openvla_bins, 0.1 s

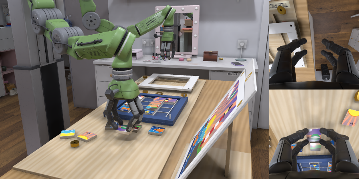R -31 109 825, 3 96 29, -91 -9 40, 28, tips 18 -22 146, 18 22 146, -18 22 146, -18 -24 147. L 203 -201 1605, 3 96 29, 45 -27 85, 39, tips 18 27 147, 18 -28 146, -18 -28 146, -18 28 147. Base. Camera 400, -3 -96 -29

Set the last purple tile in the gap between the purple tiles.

133 118 141 128 147 134 27 128 128 128 128 126 127 128 127 127 128 129 127 128 128 128 128 128 128 78 128 128 128 128 128 128 128 128 128 128 128 128 128 128 128
